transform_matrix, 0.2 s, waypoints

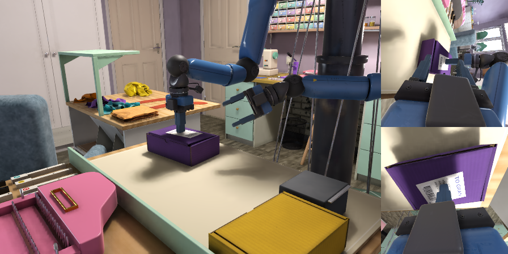R 517 -238 100, 0 0 -100, 17 -98 0, 0. L 430 -69 173, 82 -46 -35, 6 -54 84, 65. Base. Camera 1109 634 423, -56 -77 -29, -80 60 -3
right matrix: 0.985 0.174 0.000 0.517 0.174 -0.985 0.001 -0.238 0.000 -0.001 -1.000 0.100; gripper: 0.000
left matrix: 0.573 0.065 0.817 0.430 0.709 -0.539 -0.455 -0.069 0.411 0.840 -0.355 0.173; gripper: 0.065
base: 0.000 0.000 0.000

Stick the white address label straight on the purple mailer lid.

right matrix: 0.985 0.174 -0.001 0.515 0.174 -0.985 0.002 -0.232 0.000 -0.002 -1.000 0.094
left matrix: 0.564 0.062 0.823 0.430 0.713 -0.540 -0.447 -0.069 0.417 0.839 -0.349 0.174; gripper: 0.094
